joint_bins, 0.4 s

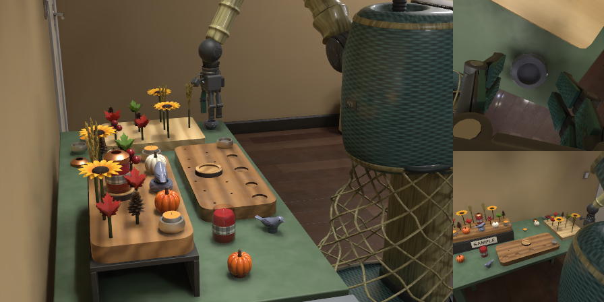R joints 166 40 -25 130 -60 -33 17, 464 -517 67, 0 0 -100, 0 -100 0, 68. Torso joints 554. Camera 1276 1543 746, -37 -86 -35, -92 39 0

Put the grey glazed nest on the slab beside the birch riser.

105 119 127 126 133 152 125 156 127
